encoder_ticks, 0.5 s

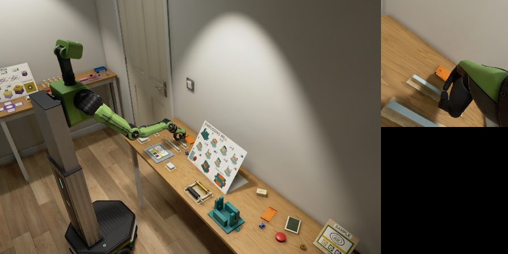R joints 32 5 51 -45 6, 661 -218 33, 2 -1 -100, 99 -13 2, 0, tips 17 35 106, 19 54 108, 7 44 67, -10 41 60. Torso joints 818. Base. Camera -531 -1608 1390, 57 60 -56, 72 -69 -2
2413,2105,2625,1536,2113,0,17,35,106,19,54,108,7,44,67,-10,41,60,818,0,0,2048

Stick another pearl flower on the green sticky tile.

2226,2107,2937,1414,2132,0,17,39,105,20,51,107,7,44,68,-10,41,61,818,0,0,2048
